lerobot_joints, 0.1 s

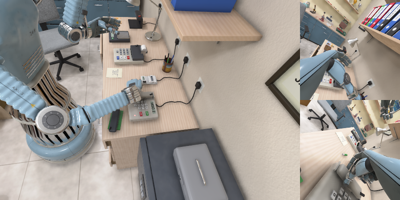R joints 58 33 -47 73 96 -57 -86, 577 35 61, 33 5 -94, -25 97 -4, 36, tips 16 62 128, 25 114 127, 6 114 128, -10 64 58, -22 63 51. L joints 137 31 -134 143 81 -103 -89, 447 237 331, 97 12 -23, 16 -97 16, 108, tips 16 -23 126, 25 -155 127, 7 -155 127, -11 -156 122, -28 -156 103. Torso joints 270. Camera 622 -536 759, 5 61 -79, 99 7 11
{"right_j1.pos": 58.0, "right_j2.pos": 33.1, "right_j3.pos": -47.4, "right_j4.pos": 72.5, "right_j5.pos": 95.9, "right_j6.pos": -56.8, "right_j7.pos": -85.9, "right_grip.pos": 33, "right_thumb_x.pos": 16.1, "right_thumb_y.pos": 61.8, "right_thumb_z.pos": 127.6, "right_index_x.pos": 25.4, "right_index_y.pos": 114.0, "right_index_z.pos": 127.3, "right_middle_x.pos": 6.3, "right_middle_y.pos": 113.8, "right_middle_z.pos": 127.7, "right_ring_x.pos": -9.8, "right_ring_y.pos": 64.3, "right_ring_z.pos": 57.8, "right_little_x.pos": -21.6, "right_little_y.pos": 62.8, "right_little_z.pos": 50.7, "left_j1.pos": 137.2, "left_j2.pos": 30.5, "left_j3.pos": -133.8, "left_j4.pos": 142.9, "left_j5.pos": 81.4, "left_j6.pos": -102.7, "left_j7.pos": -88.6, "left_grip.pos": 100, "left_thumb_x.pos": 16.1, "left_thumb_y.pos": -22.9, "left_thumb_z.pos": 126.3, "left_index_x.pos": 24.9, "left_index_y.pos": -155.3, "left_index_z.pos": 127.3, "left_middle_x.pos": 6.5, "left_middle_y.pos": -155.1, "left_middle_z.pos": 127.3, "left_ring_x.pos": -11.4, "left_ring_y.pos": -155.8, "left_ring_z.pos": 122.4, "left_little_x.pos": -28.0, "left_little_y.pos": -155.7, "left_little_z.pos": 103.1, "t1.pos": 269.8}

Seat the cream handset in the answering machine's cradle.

{"right_j1.pos": 58.0, "right_j2.pos": 33.2, "right_j3.pos": -47.4, "right_j4.pos": 72.7, "right_j5.pos": 95.9, "right_j6.pos": -56.8, "right_j7.pos": -85.8, "right_grip.pos": 38, "right_thumb_x.pos": 16.1, "right_thumb_y.pos": 57.8, "right_thumb_z.pos": 128.0, "right_index_x.pos": 25.4, "right_index_y.pos": 118.1, "right_index_z.pos": 127.3, "right_middle_x.pos": 6.3, "right_middle_y.pos": 117.8, "right_middle_z.pos": 127.6, "right_ring_x.pos": -10.3, "right_ring_y.pos": 64.8, "right_ring_z.pos": 57.8, "right_little_x.pos": -21.7, "right_little_y.pos": 62.8, "right_little_z.pos": 50.8, "left_j1.pos": 137.2, "left_j2.pos": 30.5, "left_j3.pos": -133.8, "left_j4.pos": 143.0, "left_j5.pos": 81.4, "left_j6.pos": -102.7, "left_j7.pos": -88.5, "left_grip.pos": 100, "left_thumb_x.pos": 16.1, "left_thumb_y.pos": -22.9, "left_thumb_z.pos": 126.3, "left_index_x.pos": 24.9, "left_index_y.pos": -155.3, "left_index_z.pos": 127.3, "left_middle_x.pos": 6.5, "left_middle_y.pos": -155.1, "left_middle_z.pos": 127.3, "left_ring_x.pos": -11.4, "left_ring_y.pos": -155.8, "left_ring_z.pos": 122.4, "left_little_x.pos": -28.0, "left_little_y.pos": -155.7, "left_little_z.pos": 103.1, "t1.pos": 269.8}
